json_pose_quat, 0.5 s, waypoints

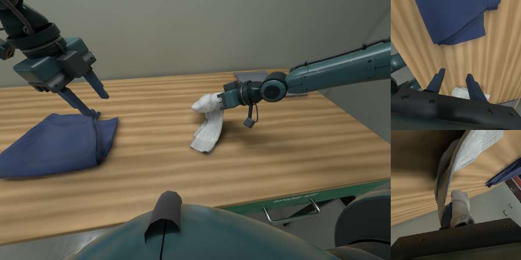R 523 -125 886, 53 65 -55, -64 73 26, 3. L 434 179 985, 10 -15 -98, 90 -41 15, 50. Base. Head -9 46. Camera 109 -12 1191, 69 -11 -72, -15 -99 0
{"right": {"position": [0.523, -0.125, 0.886], "rotation": [0.393, -0.253, 0.842, 0.270], "gripper": 0.003}, "left": {"position": [0.434, 0.179, 0.985], "rotation": [0.089, 0.839, 0.537, 0.000], "gripper": 0.050}, "base": [0.000, 0.000, 0.000], "head": [-0.152, 0.799]}

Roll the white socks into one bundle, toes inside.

{"right": {"position": [0.530, -0.131, 0.886], "rotation": [0.344, -0.094, 0.874, 0.329], "gripper": 0.001}, "left": {"position": [0.434, 0.179, 0.986]}, "head": [-0.151, 0.796]}
